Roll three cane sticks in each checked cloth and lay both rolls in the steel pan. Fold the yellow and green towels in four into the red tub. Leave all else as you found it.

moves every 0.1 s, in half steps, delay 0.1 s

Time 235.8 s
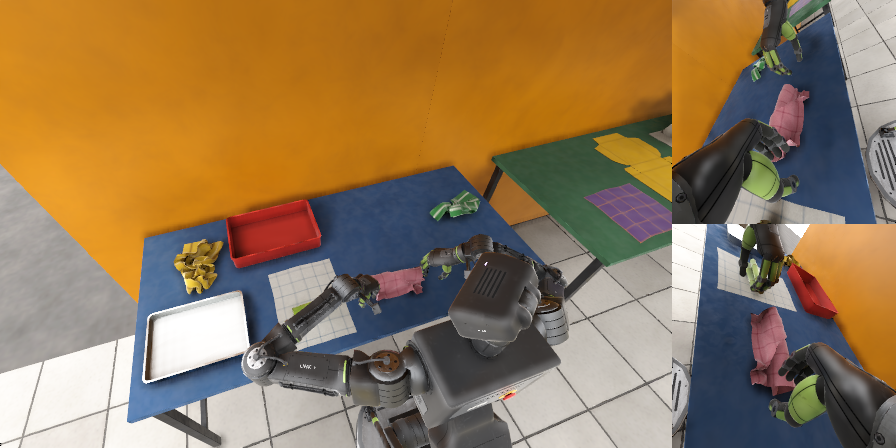C549 R584753409499600500406499535036t515521624i521572625m504572625r488573621l472575609e670739392 L520753385500600500435500424036t515479624i521427626m504428625r488427621l472425609e444715316

B496550501
B496555500
B495559500
B495563501
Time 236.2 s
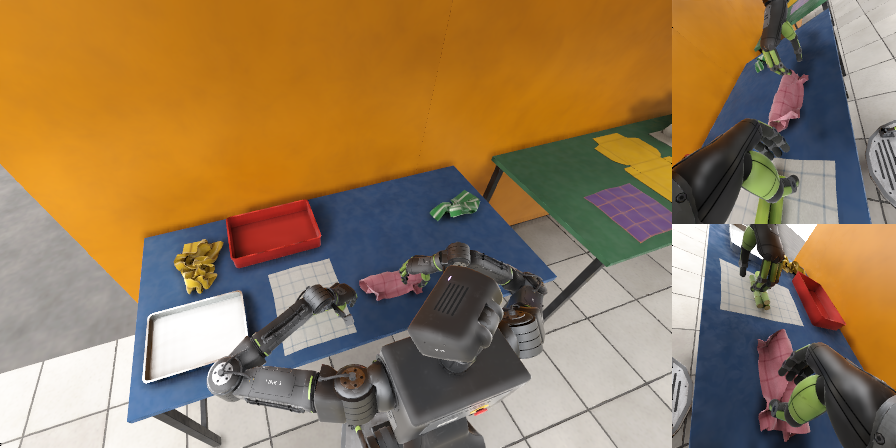C549 R562753400500600500406500535036t515521624i521572625m504572625r488573621l472575609e648739383 L498753376500600500435500424036t515479624i521427626m504428625r488427621l472425609e423715307

B495564501
B496562501
B496559501
B496555501
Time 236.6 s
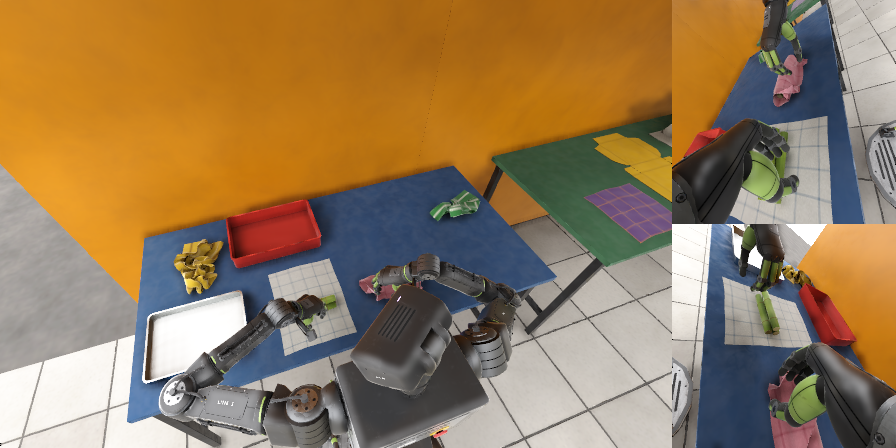C549 R539753390500600500406500535036t515521624i521572625m504572625r488573621l472575609e629739375 L475753366500600500435500424036t515479624i521427626m504428625r488427621l472425609e403715299

B496550500
B496542500
B497534500
B498524501
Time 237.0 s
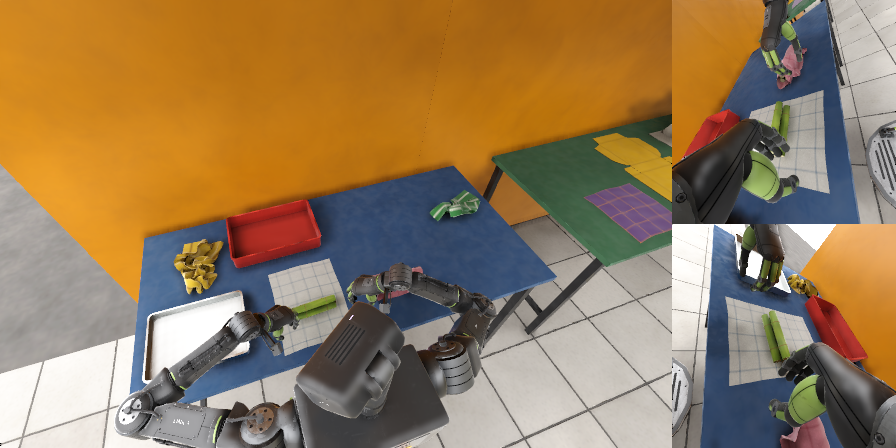C549 R516753381500600500406500535036t515521624i521572625m504572625r488573621l472575609e605739365 L453753357501600500435501424036t515479624i521427626m504428625r488427621l472425609e380715289

B499514500
hold
hold
hold
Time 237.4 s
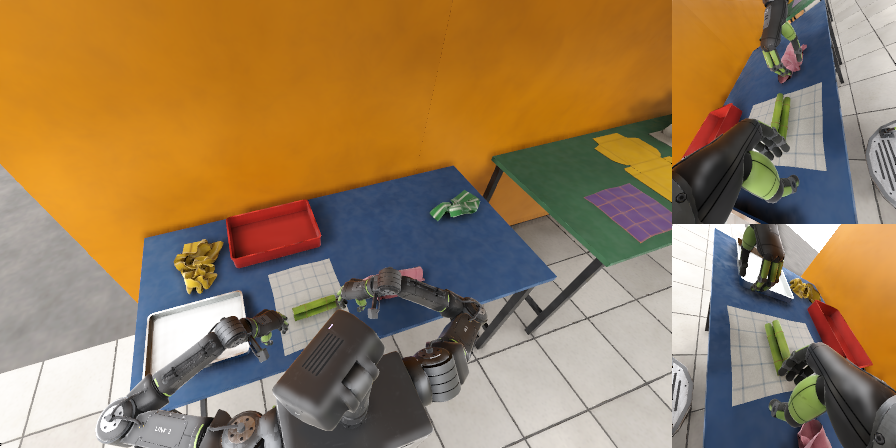C549 R511753379500600500406500535036t515521624i521572625m504572625r488573621l472575609e602739364 L448753355501600500435501424036t515479624i521427626m504428625r488427621l472425609e376715288

hold
hold
hold
hold
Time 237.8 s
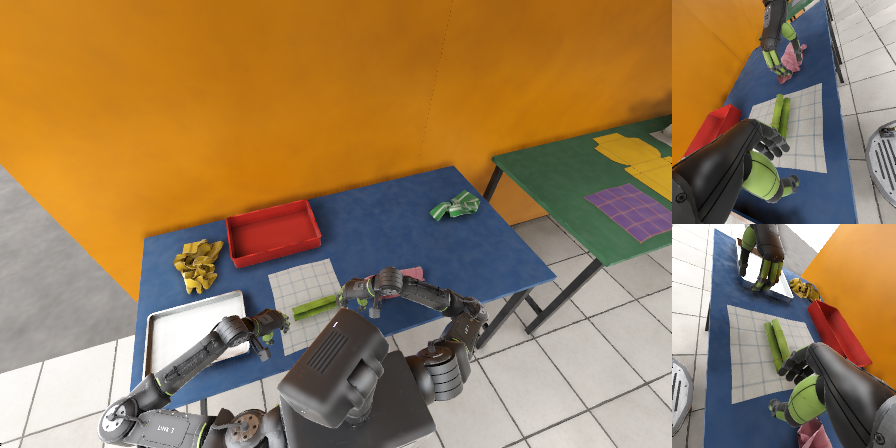C549 R512753379500600500406500535036t515521624i521572625m504572625r488573621l472575609e602739364 L449753355500600500435500424036t515479624i521427626m504428625r488427621l472425609e376715288

hold
R500504494500494500500t500497500i500503500m500503500r500503500l500503500 L507504498500506500500t500502500i500498500m500498500r500498500l500498500
R496510488500484500500t500495500i500505500m500505500r500505500l500505500 L514510497500512500500t500505500i500495500m500495500r500496500l500495500
R494518483500476500500 L519516496500518500500
